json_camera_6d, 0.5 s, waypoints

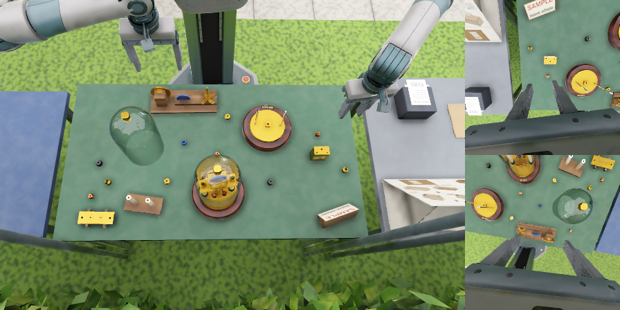R -210 -255 947, -3 33 94, -100 5 -4, 105. L 366 -131 1029, -3 33 94, -99 15 -8, 47. Base. Camera 1189, 3 -34 -94
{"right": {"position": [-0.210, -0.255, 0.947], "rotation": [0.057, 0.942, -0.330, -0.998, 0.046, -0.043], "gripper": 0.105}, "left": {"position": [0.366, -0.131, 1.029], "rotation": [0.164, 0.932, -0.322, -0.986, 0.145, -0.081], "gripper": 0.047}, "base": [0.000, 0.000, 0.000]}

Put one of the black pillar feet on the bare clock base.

{"right": {"position": [-0.387, -0.144, 0.973], "rotation": [-0.096, 0.938, -0.333, -0.995, -0.102, 0.000], "gripper": 0.044}, "left": {"position": [0.225, -0.001, 1.113], "rotation": [0.189, 0.925, -0.328, -0.981, 0.168, -0.093], "gripper": 0.045}, "base": [0.000, 0.000, 0.000]}
